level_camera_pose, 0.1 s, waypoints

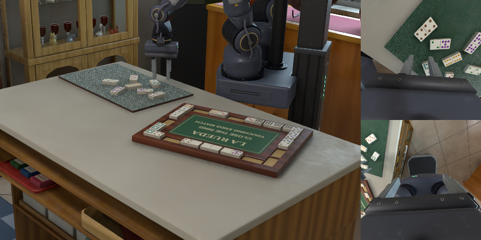R 64 397 2301, 0 100 0, 35 0 94, 110. L -50 648 1982, 1 100 0, -99 1 10, 37. Base. Camera 713, 1 38 92, 100 -3 0
R516599825500600500535500594110 L487662746501600500401501510037 B500500500

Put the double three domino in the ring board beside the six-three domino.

L468663765500600501400500509037
